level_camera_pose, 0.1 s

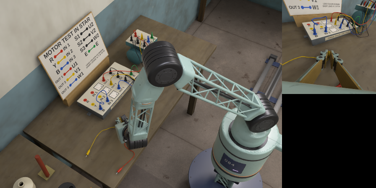R -117 1454 963, -26 64 72, 94 -1 35, 10. Base. Camera 2281, 0 78 62, 100 1 0
R471864491474564572594499535010 B500500500

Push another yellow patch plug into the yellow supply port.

R471863491474564572594499535000
